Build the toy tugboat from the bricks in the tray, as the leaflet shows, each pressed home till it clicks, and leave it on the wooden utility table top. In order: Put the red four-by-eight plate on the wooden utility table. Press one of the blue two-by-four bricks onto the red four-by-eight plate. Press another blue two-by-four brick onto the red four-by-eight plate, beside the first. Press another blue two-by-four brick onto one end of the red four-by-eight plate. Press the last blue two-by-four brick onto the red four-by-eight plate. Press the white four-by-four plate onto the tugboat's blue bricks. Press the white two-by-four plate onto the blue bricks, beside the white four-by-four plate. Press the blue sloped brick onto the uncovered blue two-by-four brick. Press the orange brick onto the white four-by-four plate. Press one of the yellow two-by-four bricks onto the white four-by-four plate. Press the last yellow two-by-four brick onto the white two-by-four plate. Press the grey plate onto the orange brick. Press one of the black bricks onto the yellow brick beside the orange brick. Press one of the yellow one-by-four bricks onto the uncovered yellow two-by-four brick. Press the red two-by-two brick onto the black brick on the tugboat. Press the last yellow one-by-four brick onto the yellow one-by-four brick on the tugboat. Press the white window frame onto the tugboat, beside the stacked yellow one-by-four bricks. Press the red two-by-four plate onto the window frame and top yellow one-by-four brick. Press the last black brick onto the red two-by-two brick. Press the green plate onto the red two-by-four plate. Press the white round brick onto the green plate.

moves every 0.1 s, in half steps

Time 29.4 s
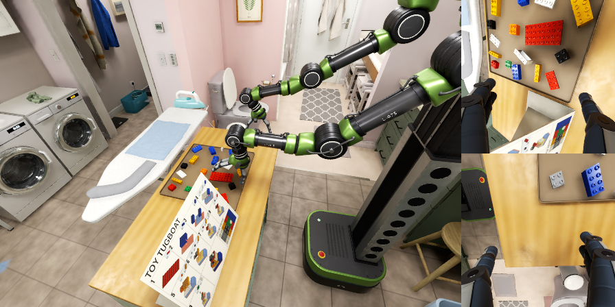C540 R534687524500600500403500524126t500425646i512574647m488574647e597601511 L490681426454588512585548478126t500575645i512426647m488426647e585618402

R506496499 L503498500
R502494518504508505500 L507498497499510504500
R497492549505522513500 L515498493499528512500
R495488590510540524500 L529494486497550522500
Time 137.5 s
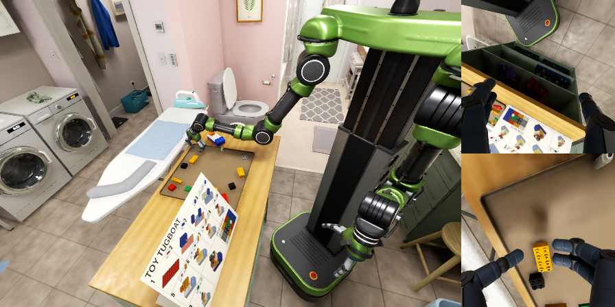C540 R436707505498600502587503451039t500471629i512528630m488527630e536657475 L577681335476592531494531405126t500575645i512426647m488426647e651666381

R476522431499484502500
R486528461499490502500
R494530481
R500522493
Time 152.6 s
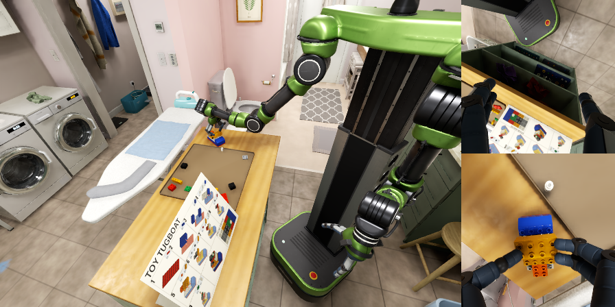C540 R467702543501600501420501440044t500469629i512530631m488530631e529649491 L577681335476592531494531405126t500575645i512426647m488426647e651666381

R499520509
R498512506
R498510503
R499512502
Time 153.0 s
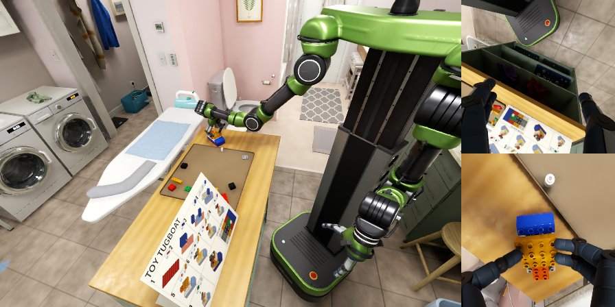C540 R466705544501600501420501440044t500469629i512530631m488530631e527647492 L577681335476592531494531405126t500575645i512426647m488426647e651666381

R503512500
R504510498
hold
hold
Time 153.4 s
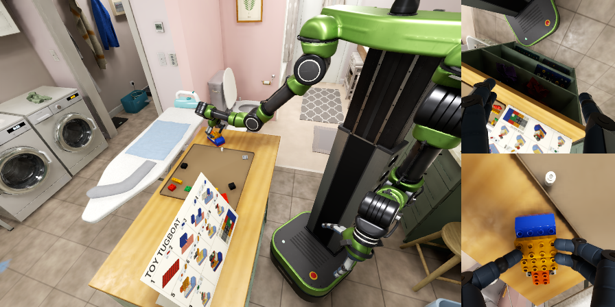C540 R466707544501600501420501440044t500469629i512530631m488530631e527648492 L577681335476592531494531405126t500575645i512426647m488426647e651666381

hold
hold
hold
R504496498
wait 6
R501498498498500499500
R501500498498502499500
R500502500
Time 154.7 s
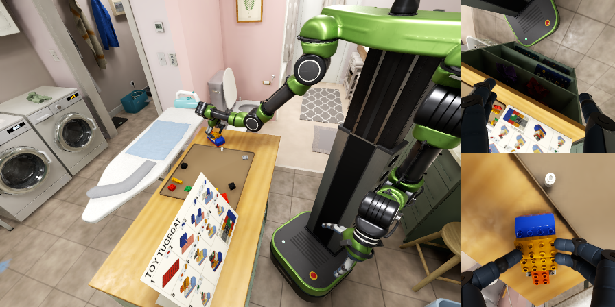C540 R466707544501600500420501440044t500469629i512530631m488530631e527647492 L577681335476592531494531405126t500575645i512426647m488426647e651666381

R500504500
R503508500
R504514498
R505524496
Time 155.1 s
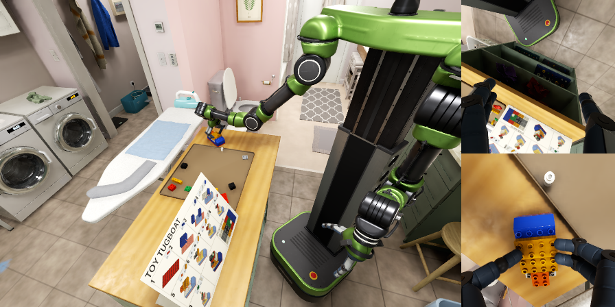C540 R466708544501600500420501441044t500469629i512530631m488530631e527647492 L577681335476592531494531405126t500575645i512426647m488426647e651666381

R507534497
R507536497
R507532497t500516493
hold
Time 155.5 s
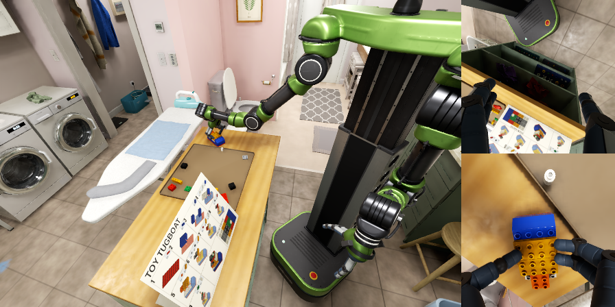C540 R466709544500600501420501441044t500469628i512530629m488530630e526647492 L578681335475592532494531405126t500575645i512426647m488426647e651666381

hold
hold
R504514498t500508498i500494499m500494499
R503500500t500500501i500499500m500499500
R503496500t500498502i500501501m500501500
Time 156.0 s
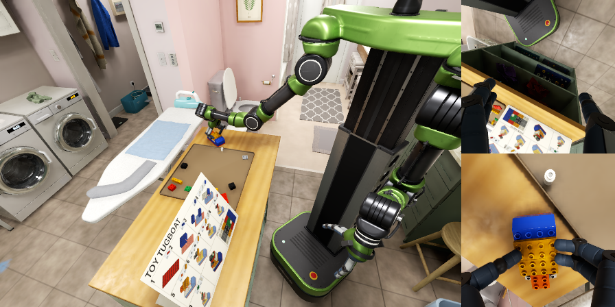C540 R466709544501600501420501441044t500469628i512530629m488530630e527647492 L578681335476592532494531405126t500575645i512426647m488426647e651666381

R503492500498500499500t500497504i500503503m500503502
R503480500t500497505m500503503
R507472497499498502500t500497504
R523474482500490500500i500501501
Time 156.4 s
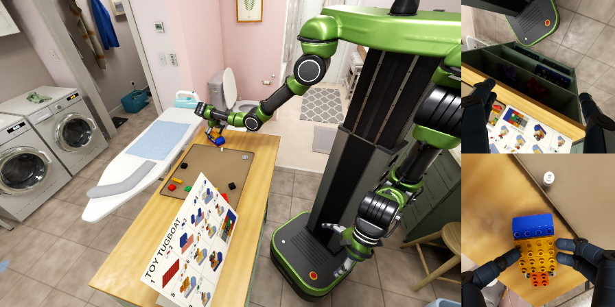C540 R466707544501600500420501440050t500466632i512532632m488533632e527647492 L577681335476592531494531405126t500575645i512426647m488426647e651666381

R542482461500478500500t500499500i500502502m500502502
R566494434500462500500
R585498416500452500500t500499500
R597500405502446501500
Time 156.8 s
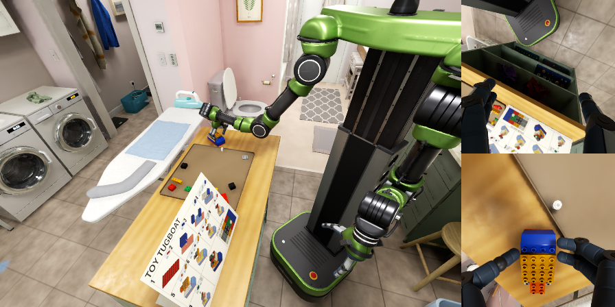C540 R474705536501600500431501428053t500465633i512534634m488535634e538656484 L577681335476592531494531405126t500575645i512426647m488426647e651666381

R602500401503444500500
R602502401501442498500
R601502403501442498500
R601504403500442500500
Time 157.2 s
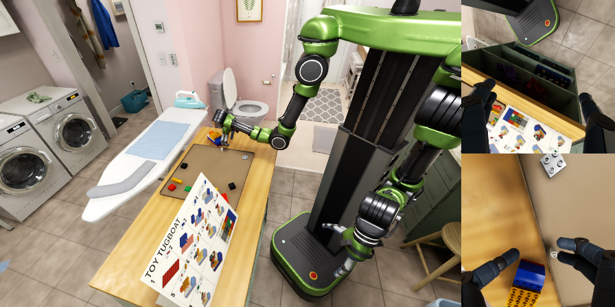C540 R490705520501600502457502410053t500464633i512535634m488535634e561666471 L578681335476592531494531405126t500575645i512426647m488426647e651666381

R601504403500442500500
R599506406500444500500
R593510411500448500500
R573520429500456500500
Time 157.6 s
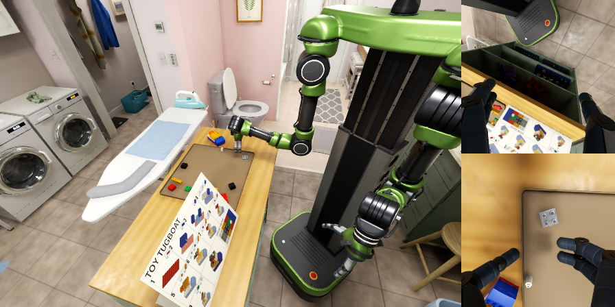C540 R506706504500600503488503401053t500464633i512535634m488535634e585667462 L577681335476592531494531405126t500575645i512426647m488426647e651666381

R553530449500466500500
R529534474500478500500
R514534488
R504524498
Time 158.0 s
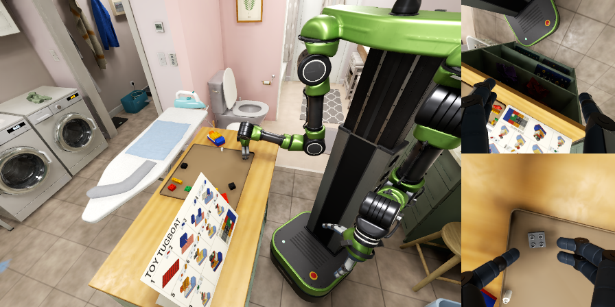C540 R512711498500600503503503400053t500464633i512535634m488535634e596666460 L578681335476592531494531405126t500575645i512426647m488426647e651666381

R500516500
hold
hold
hold
hold
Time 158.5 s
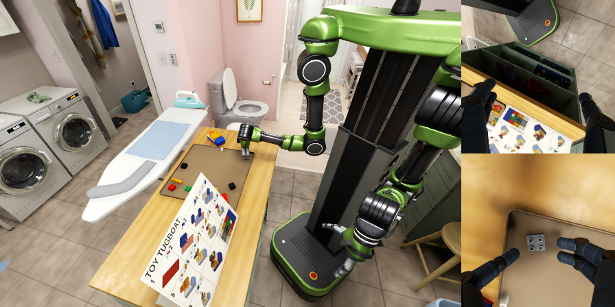C540 R512713498500600503504503400053t500464633i512535634m488535634e597666460 L578681335476592531494531405126t500575645i512426647m488426647e651666381

hold
R502500501
R500502503
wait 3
R502502501t500504497i500496497m500495497
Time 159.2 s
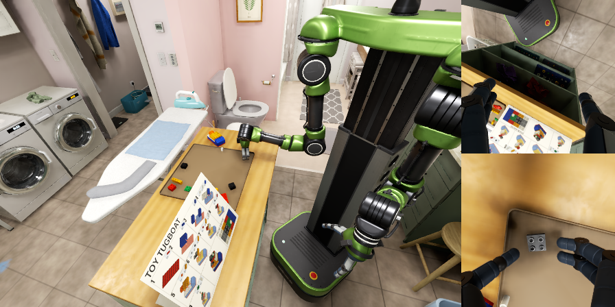C540 R512714498500600503503503400053t500464633i512534634m488535634e597666460 L578681335476592531494531405126t500575645i512426647m488426647e651666381

R502506501t500505497i500495497
R502510501i500495497m500495497
R502512501t500504499i500496499m500496499
R502518501t500506499i500495499m500494499
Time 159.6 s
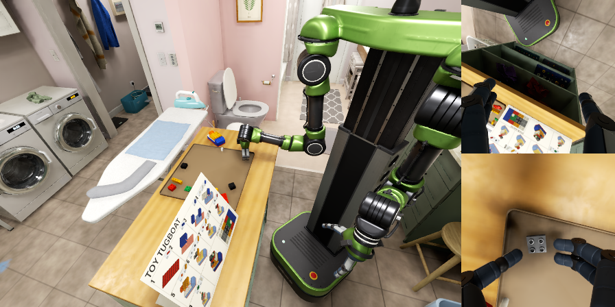C540 R512715498500600503503503400042t500470630i512529631m488529631e597666460 L578681335476592531494531405126t500575645i512426647m488426647e651666381

R502520501i500495500
R502520501t500505500i500495500m500495500
R502514501t500505500i500495500m500495500
Rt500505500i500495500m500495500
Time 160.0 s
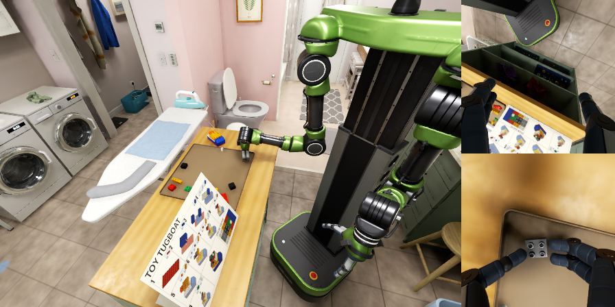C540 R512718498500600503503503400030t500476630i512523630m488523631e597666460 L578681335476592531494531405126t500575645i512426647m488426647e651666381

Rt500505500i500495500m500495500
R500500500t500505500i500495500m500495500
Rt500505500i500495500m500495500
Rt500505500i500495500m500495500
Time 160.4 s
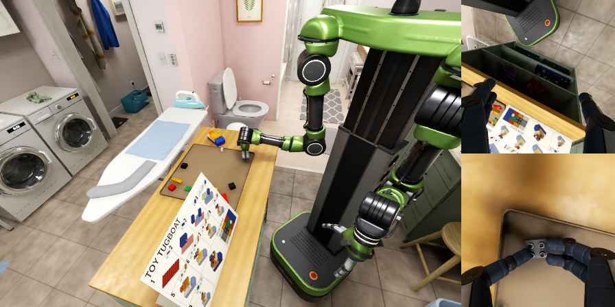C540 R512719498500600503503503400018t500482629i512518630m488517631e597666460 L578681335476592531494531405126t500575645i512426647m488426647e651666381

R502498501t500505500i500495500m500495500
R502486501t500505500i500495500m500495500
R502474501t500501500i500499500m500499500
R502464501t500505497i500497498m500497498
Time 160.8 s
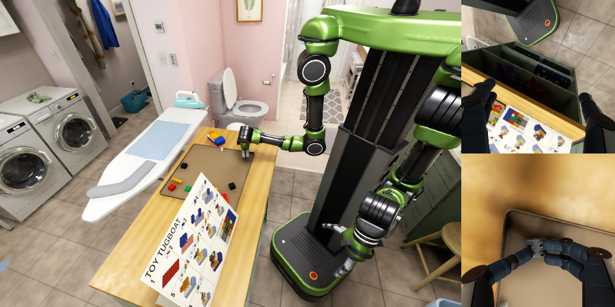C540 R512716498500600503503503400014t500484631i512515631m488515632e597666460 L578681335476592531494531405126t500575645i512426647m488426647e651666381

R503462500t500508494i500495497m500494496
R503472500
Rt500509495i500494497m500493497
hold
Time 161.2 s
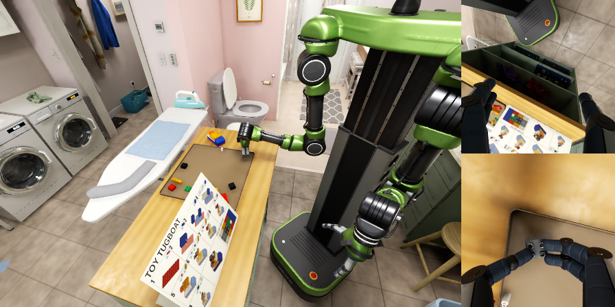C540 R512712498500600503503503400014t500484630i512515631m488516631e597666460 L578681335476592531494531405126t500575645i512426647m488426647e651666381

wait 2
R500498500 L502502501
Re498508499 L503508500e500508500
Re497518500 L503518500e500518500
R502498501e497532500 L503528500e498530499
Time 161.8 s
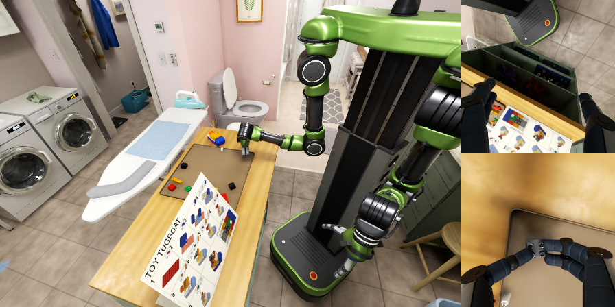C540 R512712498500600503503503400014t500484630i512515631m488516631e596667460 L578682335476592531494531405126t500575645i512426647m488426647e651667381

Re494540501 L502538501e498540499
Re492548501 L502544501e498546499
Re490550503 L500546500e498548499
Re489550502 L500544500e498548499
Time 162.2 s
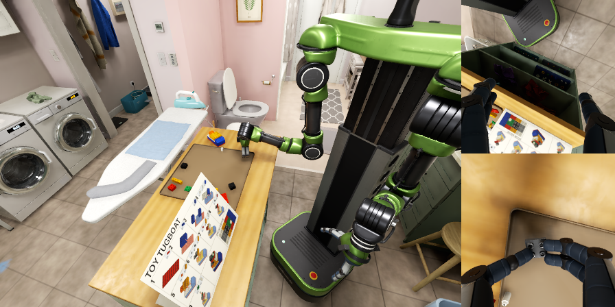C540 R512712498500600503503503400014t500484630i512515631m488516631e595674460 L578689335476592531494531405126t500575645i512426647m488426647e651674381

R502500501e489544502 L500540500e498544499
Re492538501 L502534501e500536500
L502524501e500526500
hold
